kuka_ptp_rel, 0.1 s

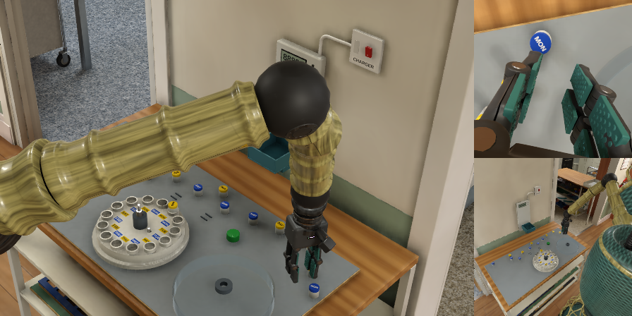R joints 125 45 9 103 -65 -36 -29, 669 -482 81, -1 1 -100, -82 57 1, 34. Torso joints 703. Base. Camera -396 -1066 1243, 66 48 -58, 60 -80 2

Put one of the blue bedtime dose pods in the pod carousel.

PTP_REL {A1 -0.20, A2 1.39, A3 0.44, A4 -0.93, A5 0.40, A6 -0.81, A7 -1.37}
